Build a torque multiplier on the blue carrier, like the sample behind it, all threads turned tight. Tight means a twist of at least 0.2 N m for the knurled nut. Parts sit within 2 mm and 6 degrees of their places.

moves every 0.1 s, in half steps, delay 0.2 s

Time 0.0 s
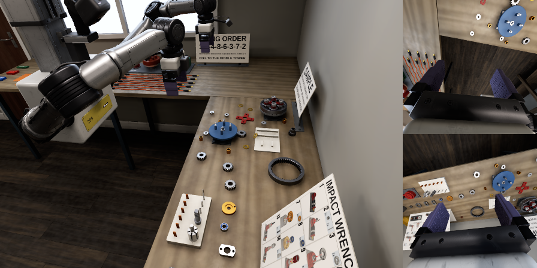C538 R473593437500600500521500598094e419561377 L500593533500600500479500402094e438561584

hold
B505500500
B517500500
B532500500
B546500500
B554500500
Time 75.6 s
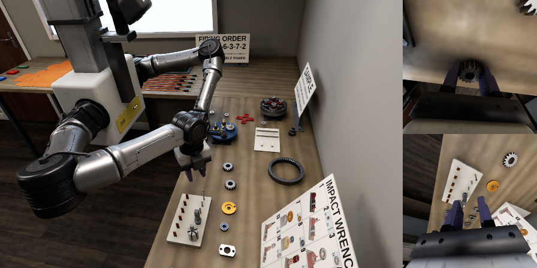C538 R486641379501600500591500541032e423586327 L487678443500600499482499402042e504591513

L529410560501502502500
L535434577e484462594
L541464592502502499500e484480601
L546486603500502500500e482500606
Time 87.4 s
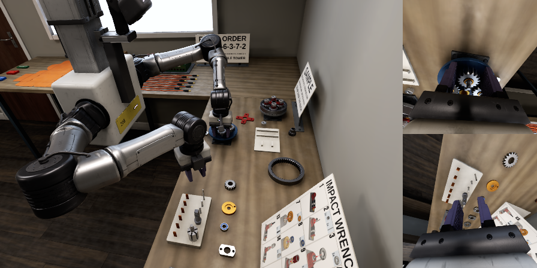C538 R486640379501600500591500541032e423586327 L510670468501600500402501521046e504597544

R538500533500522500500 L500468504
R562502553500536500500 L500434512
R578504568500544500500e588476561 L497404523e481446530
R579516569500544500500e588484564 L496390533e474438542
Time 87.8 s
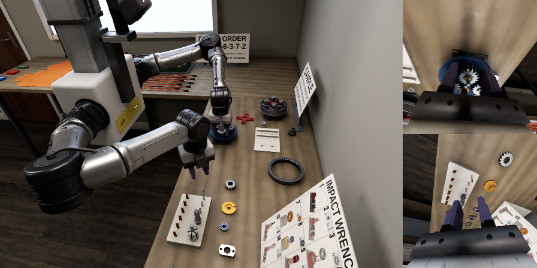C538 R490640382500600499594500534036e428585330 L510667468500600500402500521046e504595545

R569536561500540500500e578500560 L494394544e469446554
R551568546502532499500e565522545 L487428571e463468574
R539594535502524499500 L482464597
R531608528500518500500 L478488618
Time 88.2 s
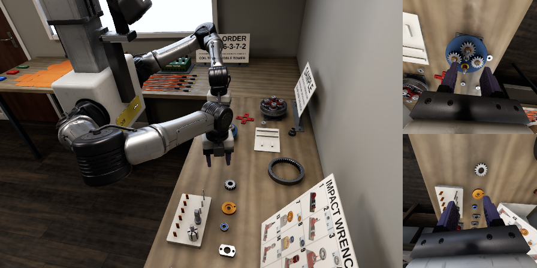C538 R506644396500600499600500503051e447582343 L509645474501600499402501521046e498584554

R527602526499516498500 L477498626
R519580516499512498500 L478500627e424522618
R511552507 L478500627
R505524501 L478502627
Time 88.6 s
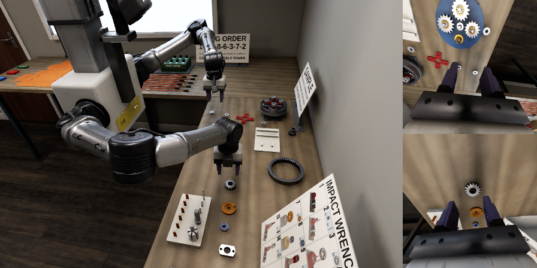C538 R514665403500600499599500488051e458592350 L505640498501600499402501521046e487585577

R500508500 L478502627
L478502627
L479502625
L482502602
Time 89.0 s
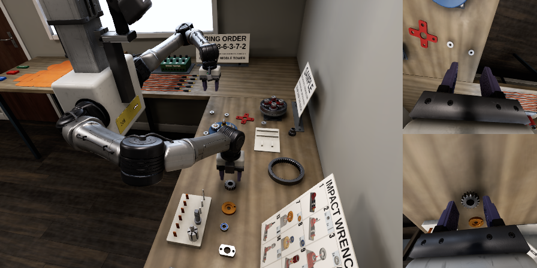C538 R515672404500600499599500485051e460596352 L501640522501600499402501521046e467594600

L488500573
R502500499500502500500 L496500540
hold
hold
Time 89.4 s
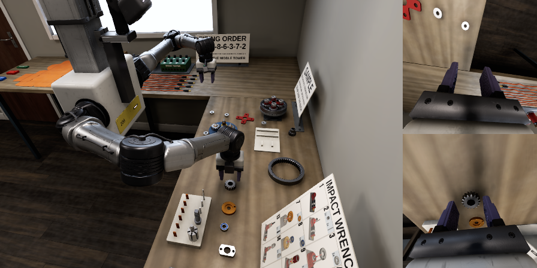C538 R515672404500600499599500485051e460596352 L496640547500600499402501521046e449604613

hold
R500510500
R499522498
R499534498
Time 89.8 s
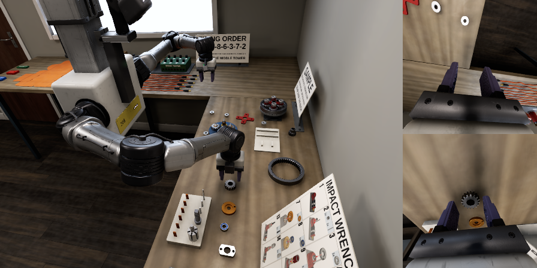C538 R515672404500600499599500484051e460596352 L496640548501600500402501521046e447605613

R500538500e509518507
R500530500e505510504
R500516500e504508502
R500506500e499502498
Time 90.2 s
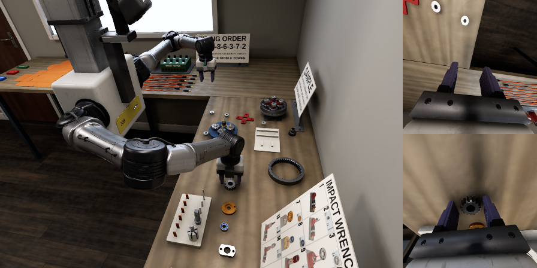C538 R515678404500600499599500485051e461599352 L496640548500600500402500521046e447605613

hold
R500500500
R502500499500498500481
hold
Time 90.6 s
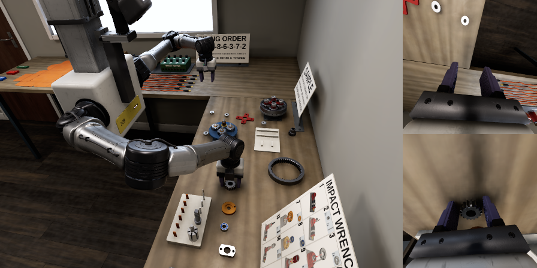C538 R515680404500600499599500484051e462600353 L496640548500600500402500521046e447605613

R500500500
hold
hold
hold
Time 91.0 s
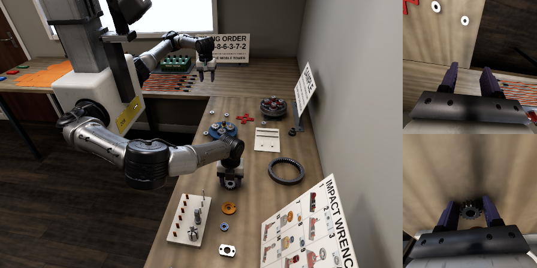C538 R515680404500600499599500485048e462600353 L496640548500600500402501521046e447605613

hold
hold
R500488500
R500472504
R499452526
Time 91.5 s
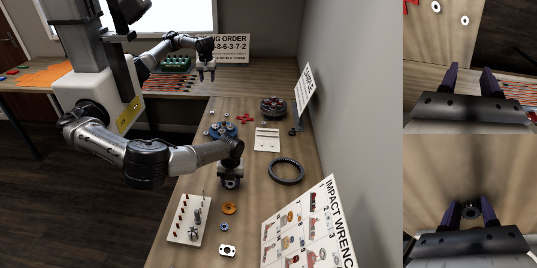C538 R515680404500600499599500485043e462600353 L496640548500600500402501521046e447605613

R499438552501502502500
R500428577
R502428592500502500500e525452553
R500432600
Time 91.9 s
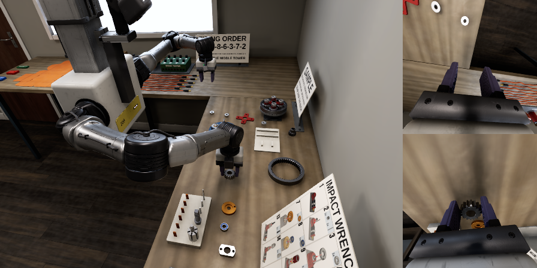C538 R515669411500600500599500484043e462595355 L496640548500600500402501521046e447605613

R500442605500502500500
R499466610
R499486619500502500500
R497498623
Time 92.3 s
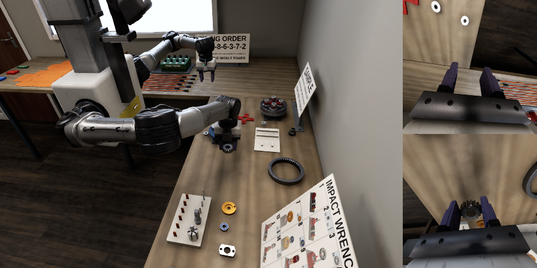C538 R515656433500600500599500483043e468587368 L496640548500600500402500521046e447605613

R498498625502502499500e533500602
R499498622502502499500e527502603
R499500622e522506606
R499502622500502500500e517514609
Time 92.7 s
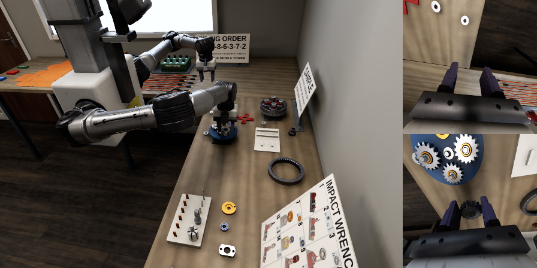C538 R515655459500600500598500482043e476586388 L496640548500600500402500521046e447605613

R500502617e508512607
R498504590502502499500e506516583
R499504557e502512555
R501506525
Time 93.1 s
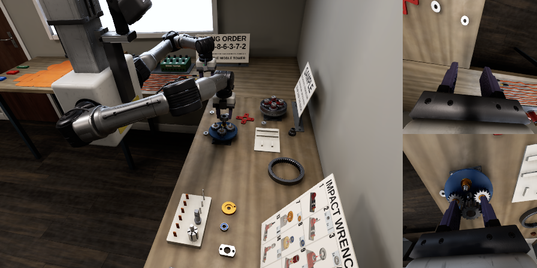C538 R515656485500600500598500481043e480589411 L496640548500600500402500521046e447605613

hold
R500502500
hold
hold
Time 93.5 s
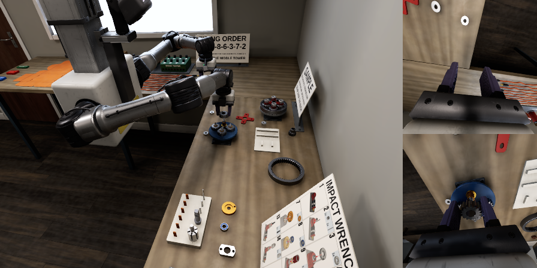C538 R514657490500600500598500480043e480590418 L496640548500600500402500521046e447605613

hold
R501506497498500501500
R501514497
R502524499
R502530499
R500530500
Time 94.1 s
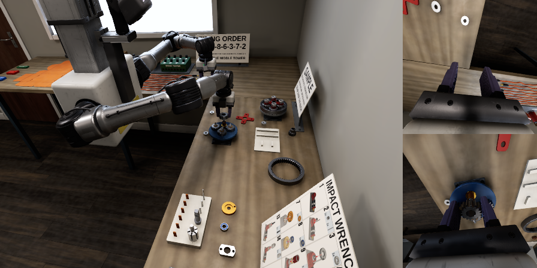C538 R515659489500600500598500480043e480591418 L496640548500600500402501521046e447605613

R500524500499500498500
R500522500
R499520498
R499518498
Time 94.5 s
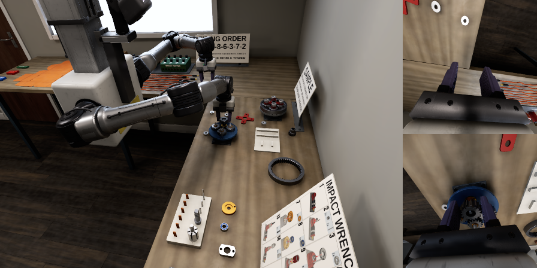C538 R515665489500600499598500480043e481595419 L496640548500600500402501521046e447605613

R499520498
R499530498
R497536499
R497534499
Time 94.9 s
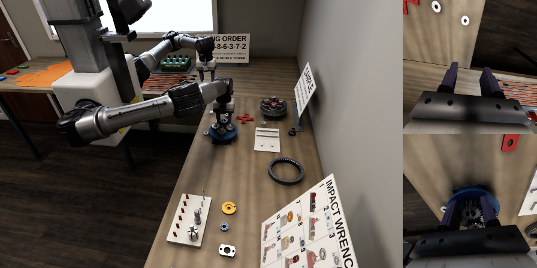C538 R515667489500600499598499480043e481596419 L497640548501600500402501521046e447605613

R497530499
R496526498
hold
hold
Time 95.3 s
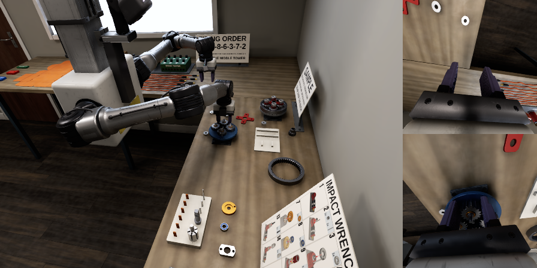C538 R515670489500600499598500480043e482598420 L497640548501600500402501521046e447605613

R497512499
R497506499500500500510
R499504498500500500504
hold
hold
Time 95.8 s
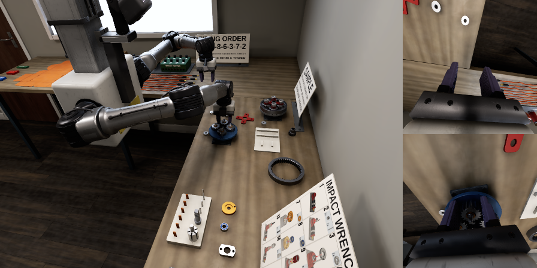C538 R515670489500600499598500480043e482598420 L496640548500600500402501521046e447605613

hold
hold
R500496500
R500486500
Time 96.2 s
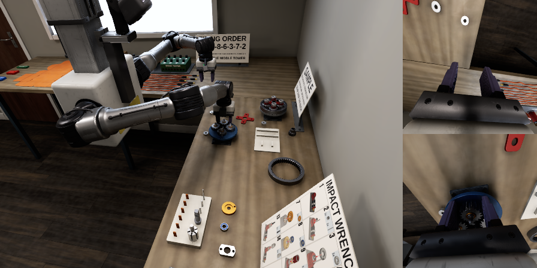C538 R515671489500600499598500480047e482598420 L496640548500600500402501521046e447605613

R499468498
R498438492
R496410481 L503502498500498500480
R493394474 L523506484499490498500
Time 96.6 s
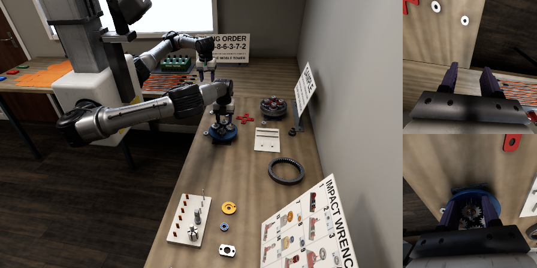C538 R515667489500600499598500480047e481596419 L496640548500600500402501521046e447605613

R491394466 L545512466498480497500
R486420441e482442439 L572518445498468492500e569460463
R476456414e481456414 L592524431496460489500
R471484394e479472396 L601526423494456490500
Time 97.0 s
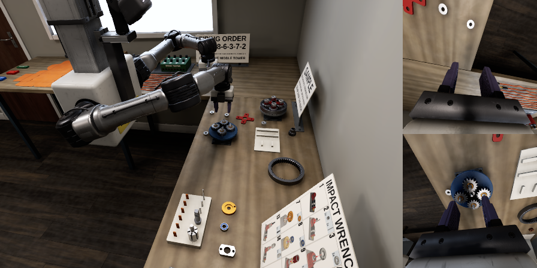C538 R513646484501600499598499480047e479584412 L501642545501600499401502513040e452603611

R468496384e474484387 L601528420494454490500
R468500381e466488385 L601526420494454490500
R467502380e460492386 L603526422491454489500
R467502380e453496391 L603526422489454490500
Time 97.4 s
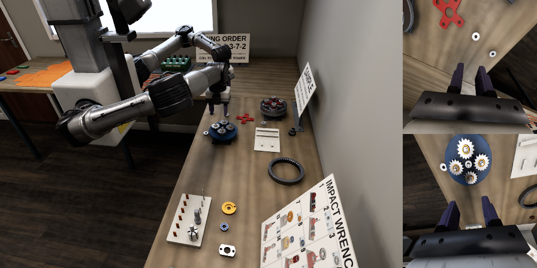C538 R508640466501600499598499480047e474577391 L519646531508600498401507486026e471595598

R467502380e445500393 L603526422489454490500
R467502380e439504394 L604526421488454491500
R469500386e437508403 L603526422488454491500
R474500406e442508423 L603528422488454491500
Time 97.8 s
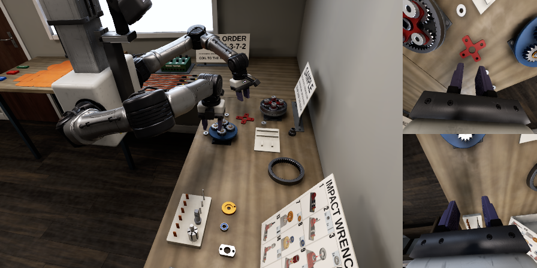C538 R500640437501600499598499480047e464575367 L543653513517599496415512449026e488593580

R480502432501500502500e456508447 L604528421488454491500
R490500464 L604526421485454490500
L604524424483456491500
L598526430484458493500
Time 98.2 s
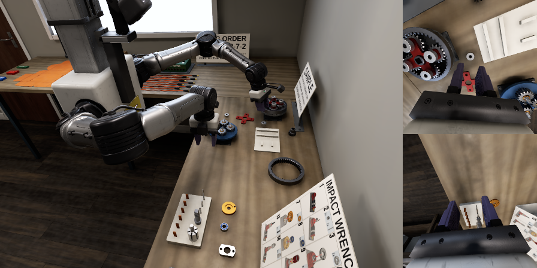C538 R494640417500600500598500480047e452577350 L565659496524597494437510423026e500597558

L592526431486460492500
L570526446489470493500
L546524468492482495500
L523516488496492498500
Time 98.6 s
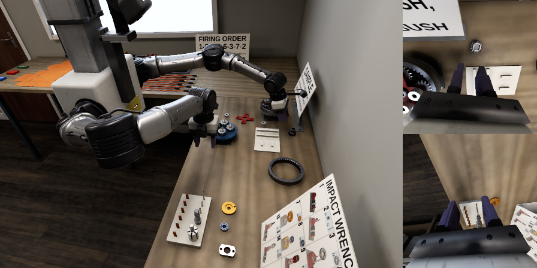C538 R494640416500600500598500480047e451577349 L586664480531595492464503407026e507607533

hold
L503500501
hold
hold
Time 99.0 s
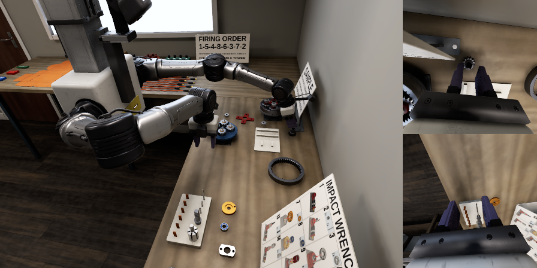C538 R494640416500600500598500480047e451577349 L592668476533594491472500404026e507612522

L503508498
L508520498
L511532498
L514536496
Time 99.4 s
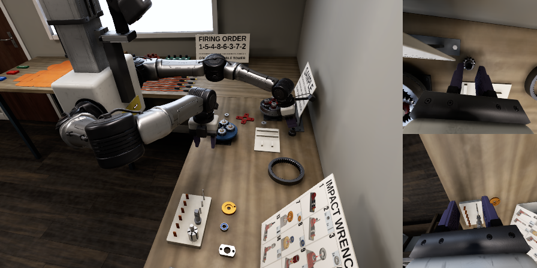C538 R494640416500600500598500480047e451577349 L592668476533594491472501404026e507613521

L512530497
L505518497
L503506501
hold
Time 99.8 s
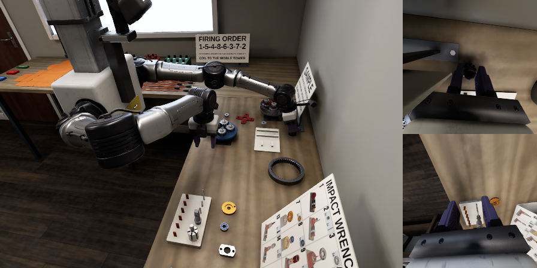C538 R494640416500600500598500480047e451577349 L595675475533594491472500404026e506619513

hold
L500500500498500501486
L500500500
L500500500500500500500
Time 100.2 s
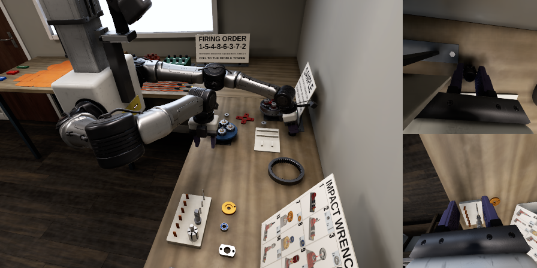C538 R494640416500600500598500480047e451577349 L595676475533594491472501404026e506620512

hold
hold
hold
hold
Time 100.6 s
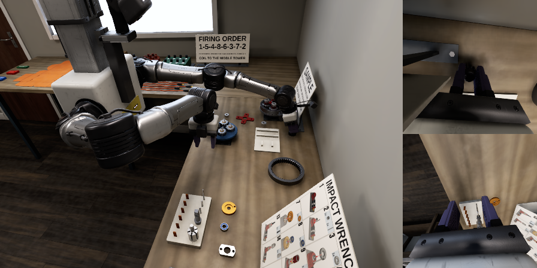C538 R494640416500600500598500480047e451577349 L595676475533594490472500404020e506620512

hold
L500490500
L497474499
L482456501500498500500e507452554
L463444501500496500500
L440438506500496500500
L422432502500494500500
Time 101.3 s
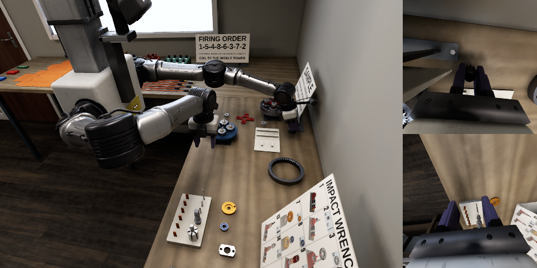C538 R494640416500600500598500480047e451577349 L593671475533594490472500404020e507615517

L409432503499492503500
L402436503499492503500e482430574
L395454505501490502500e478436564
L388476504501490502500e478452557
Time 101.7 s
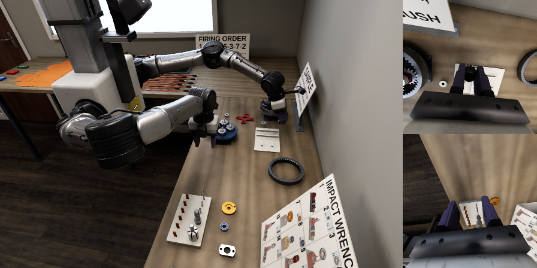C538 R494640416500600500598500480047e450577349 L578657476534594492477500403020e506600537

L383492503499490503500e480468552
L380498502498488501500e480470545
L379500505500488500500
R500500500 L381500504501490502500
